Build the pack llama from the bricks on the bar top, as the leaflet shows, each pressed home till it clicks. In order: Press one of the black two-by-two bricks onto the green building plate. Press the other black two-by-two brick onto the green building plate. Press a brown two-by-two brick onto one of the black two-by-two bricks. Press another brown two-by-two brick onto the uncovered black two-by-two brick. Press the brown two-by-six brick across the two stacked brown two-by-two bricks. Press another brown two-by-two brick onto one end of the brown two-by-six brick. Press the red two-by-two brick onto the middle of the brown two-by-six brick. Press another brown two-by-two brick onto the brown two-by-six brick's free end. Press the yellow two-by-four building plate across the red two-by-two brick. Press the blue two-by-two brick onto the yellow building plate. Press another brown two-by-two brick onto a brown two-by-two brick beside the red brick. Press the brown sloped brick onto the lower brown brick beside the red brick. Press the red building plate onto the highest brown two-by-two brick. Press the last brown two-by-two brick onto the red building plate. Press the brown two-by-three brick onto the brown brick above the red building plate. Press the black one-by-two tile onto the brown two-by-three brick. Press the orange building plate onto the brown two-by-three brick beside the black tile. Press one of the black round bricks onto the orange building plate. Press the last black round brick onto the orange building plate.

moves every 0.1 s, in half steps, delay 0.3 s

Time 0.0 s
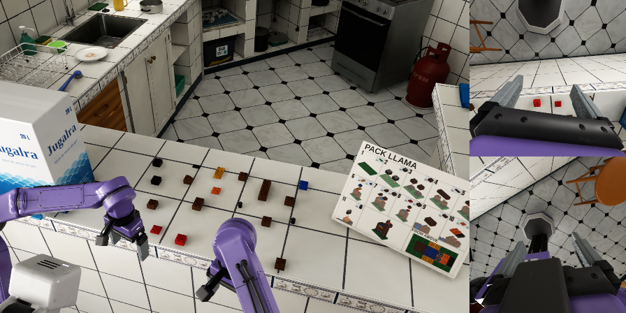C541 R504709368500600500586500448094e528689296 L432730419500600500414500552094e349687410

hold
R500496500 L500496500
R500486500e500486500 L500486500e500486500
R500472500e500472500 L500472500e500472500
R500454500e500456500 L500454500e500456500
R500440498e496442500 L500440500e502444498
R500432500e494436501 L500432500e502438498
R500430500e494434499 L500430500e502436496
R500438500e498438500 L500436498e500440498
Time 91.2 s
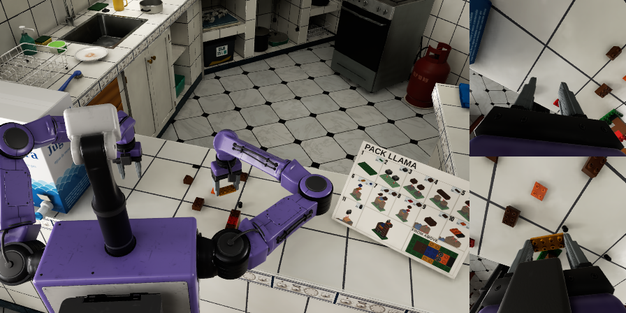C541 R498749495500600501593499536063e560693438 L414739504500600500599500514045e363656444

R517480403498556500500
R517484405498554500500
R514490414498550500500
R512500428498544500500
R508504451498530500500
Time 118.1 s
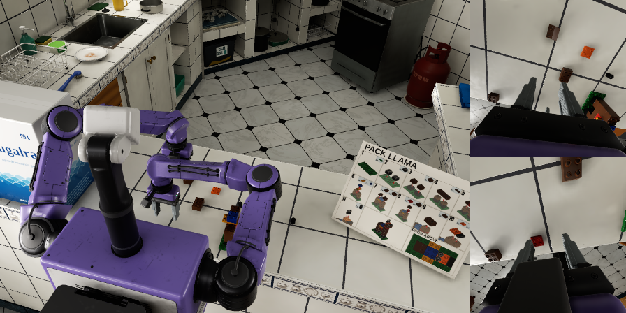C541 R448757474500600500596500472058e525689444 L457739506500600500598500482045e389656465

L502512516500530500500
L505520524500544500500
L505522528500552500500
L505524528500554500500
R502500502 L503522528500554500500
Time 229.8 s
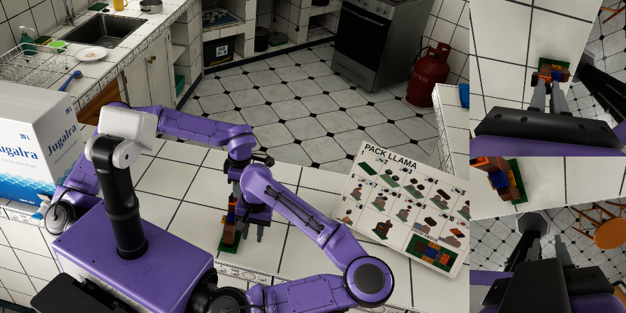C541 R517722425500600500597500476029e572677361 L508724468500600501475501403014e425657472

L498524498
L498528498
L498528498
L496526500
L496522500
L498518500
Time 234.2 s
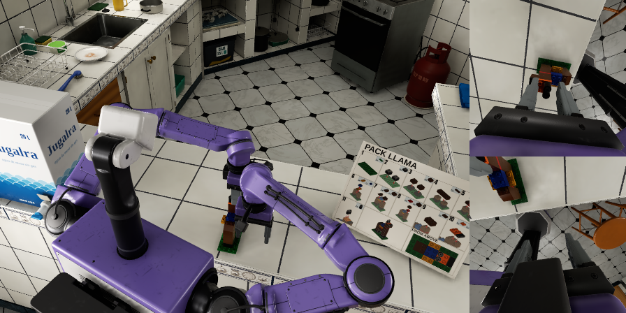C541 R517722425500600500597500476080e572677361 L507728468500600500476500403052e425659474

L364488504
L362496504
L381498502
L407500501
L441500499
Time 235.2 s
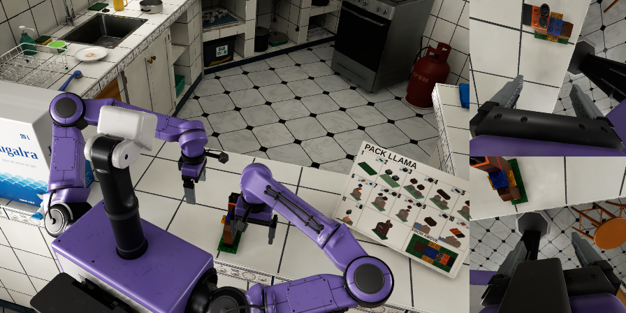C541 R517722425500600500597500476093e572677361 L475722469500600500476500403094e392653476

hold
L500500500
hold
hold
hold
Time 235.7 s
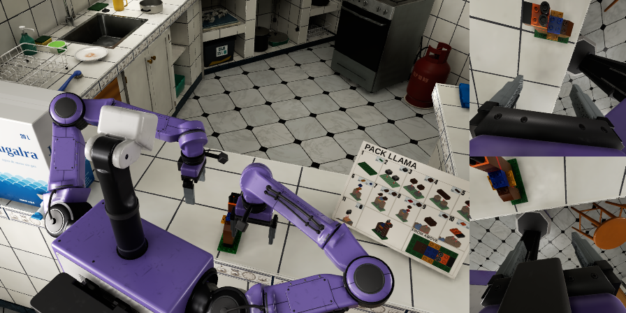C541 R517722425500600500597500476093e572677361 L474722469500600500476500403094e392653476

hold
hold
hold
hold
hold
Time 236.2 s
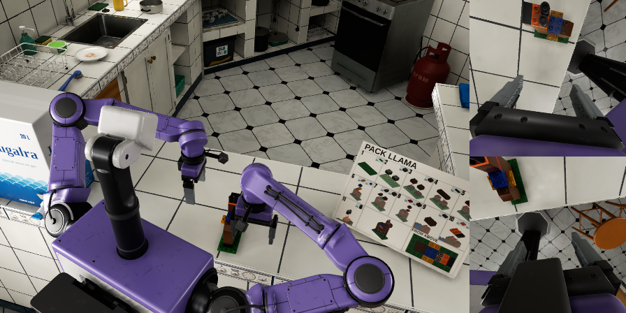C541 R517722425500600500597500476093e572677361 L474722469500600500476500403094e392653476

done
